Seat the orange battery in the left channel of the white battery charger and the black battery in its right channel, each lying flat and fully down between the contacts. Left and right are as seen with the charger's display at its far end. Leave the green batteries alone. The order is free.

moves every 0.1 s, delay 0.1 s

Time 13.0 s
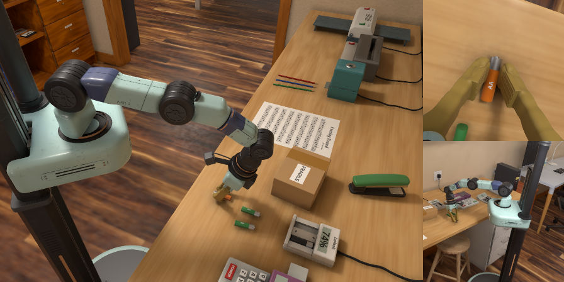C540 R504671395462591515540501592011e482594391

hold
hold
R502491499501504499500
R505483498502509498500
R509479497503518496500
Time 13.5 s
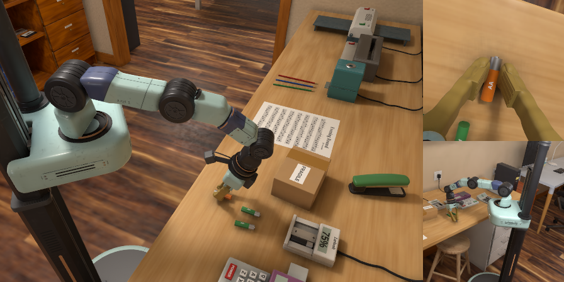C540 R504670395463591517541500591011e482592390

R513480495505526495500
R517483493506533494500
R519486492506536494500
R520488492505538495500
R520489491505538496500
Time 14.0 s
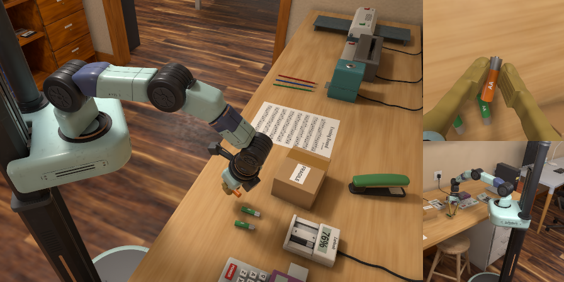C540 R511661392485591537578488561011e480579382

R521491491505538496500
R522492490504538497500
R522493489504538498500
R522494488504538498500
R522495488503538498500
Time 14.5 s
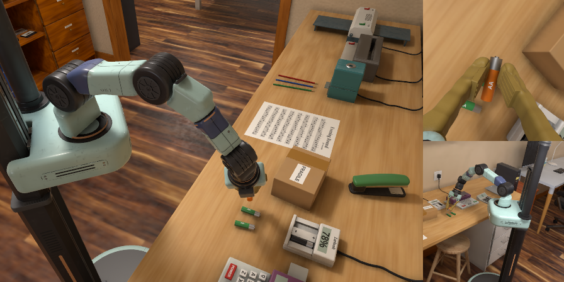C540 R523656386522587543597480489011e476571376

R523496487503538499500
R524496486503539499500
R524497486503539499500
R524498485503538498500
R524498485503538497500
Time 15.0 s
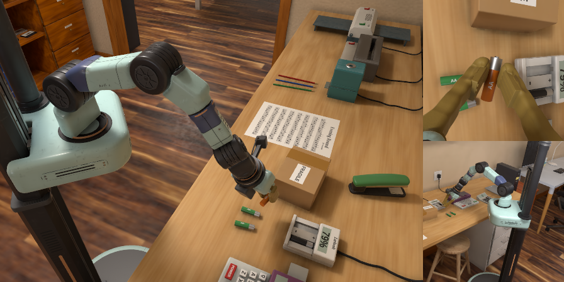C540 R536654379548585523567482428011e475567378

R525499485503538496500
R525500485503538496500
R526501484504538495500
R526501485505537493500
R525502486506536492500
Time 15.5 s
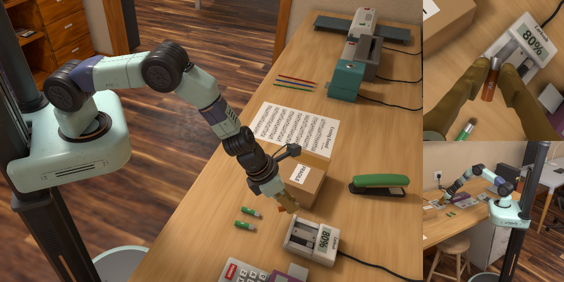C540 R548654371558581491504486401011e478570384

R523504487506534491500
R519506489506527492500
R515506492505520493500
R510506496503512495500
R506506498501506497500
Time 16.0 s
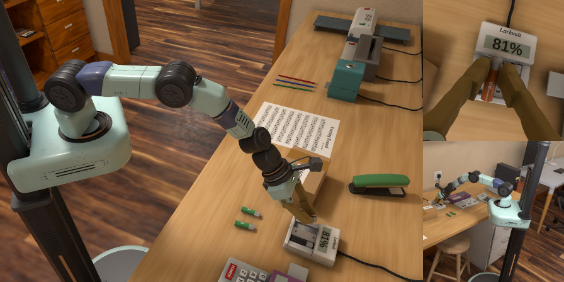C540 R556657365558575469455499411011e481582389

hold
hold
hold
R500504501
R500509501
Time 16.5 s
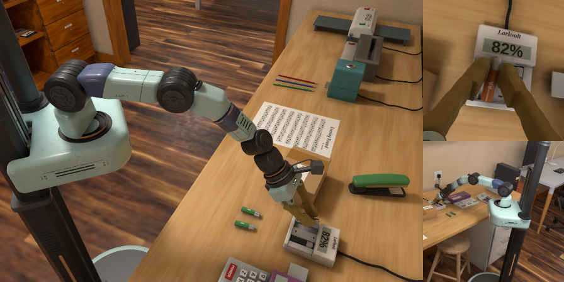C540 R557659365559574468452500412011e482585389

R500512501500499499500
R500512500
R500509500
R500507500500500500510
R500504500500500500509
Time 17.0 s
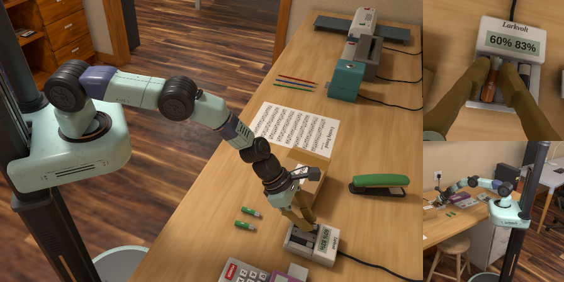C540 R557664365559574468453500412011e482590389

hold
hold
hold
hold
hold
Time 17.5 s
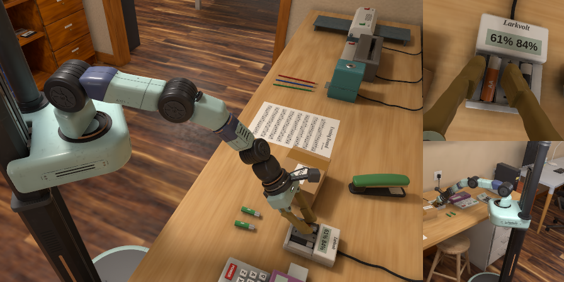C540 R557665365559574468453500412020e482591389

hold
R501495500
R501492500
R501492500
R502495499
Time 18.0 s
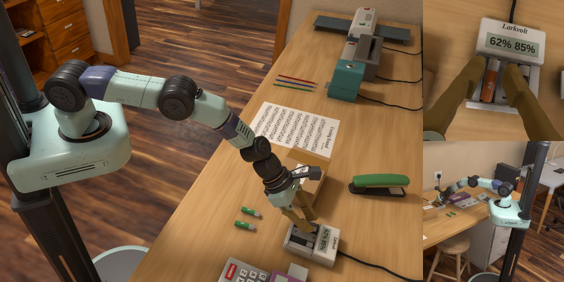C540 R558663365559574468453500412020e482590389

hold
hold
hold
R500499500500500500480
hold
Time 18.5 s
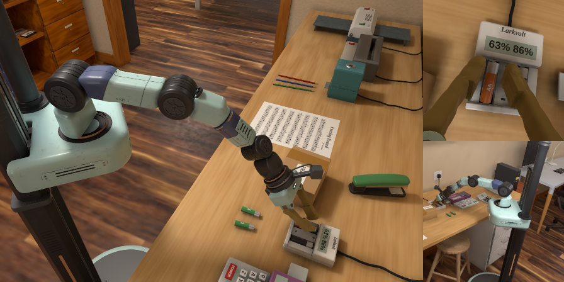C540 R558662365559574468453500412020e482589389

hold
hold
hold
hold
R500501500
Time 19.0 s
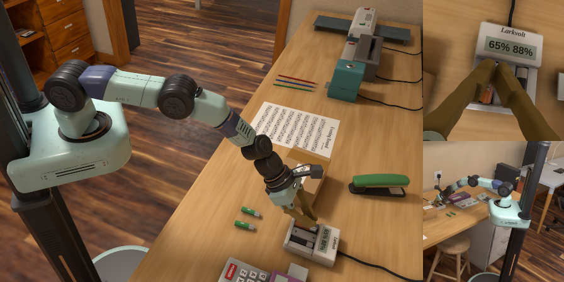C540 R558662365559574468453500412000e482589389

R500504500
R500506500
R501508500
R501510500
R501513500
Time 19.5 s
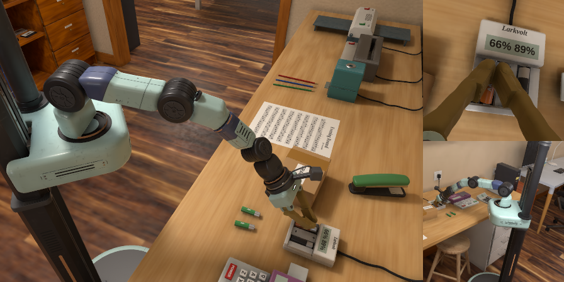C540 R558663365560574468453500412000e482591389

R501515500
R500513500
R500515500
hold
hold
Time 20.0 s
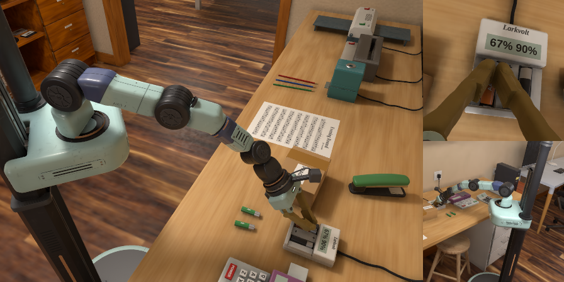C540 R559665365561573468453501412000e481596389

hold
R499499500
R496483502500500503500
R489467505501499505500
R477460510501498507540
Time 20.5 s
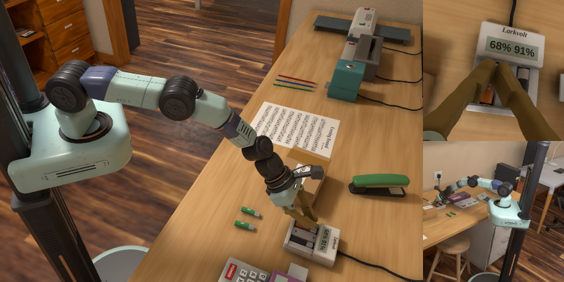C540 R558661365559575468453499412000e482590389

R467459514501498509540
R464463516501498509540
R472470513501498507540
R482478508500498504540
R490488504500499502540
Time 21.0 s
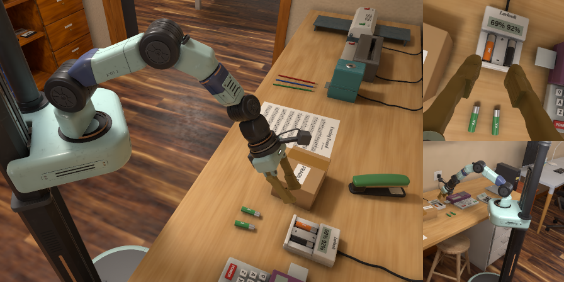C540 R544642372550582472457496410042e476562392

R495496501500500501540
R499500500500500501540
hold
R500501500500500500500
hold
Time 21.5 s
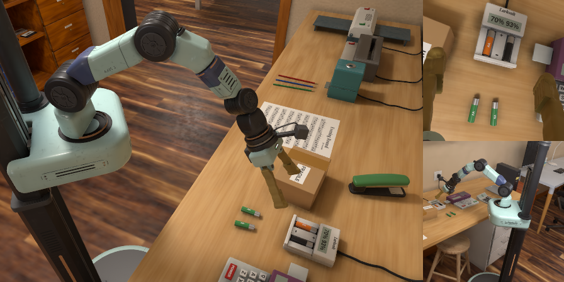C540 R542640372549582472458495410100e474559392

hold
hold
hold
hold
hold
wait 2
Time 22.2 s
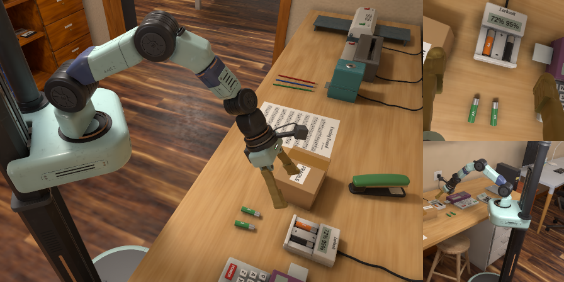C540 R542640372550582472458495410100e474559392

hold
hold
hold
hold
hold
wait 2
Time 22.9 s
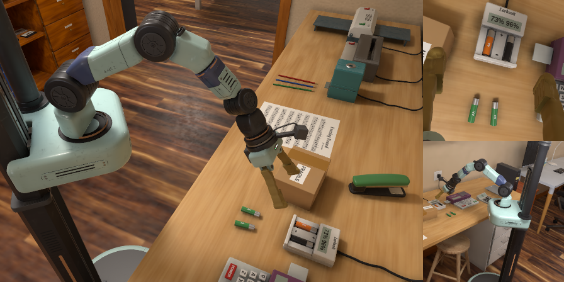C540 R542640372550582472458495410100e474559392

done
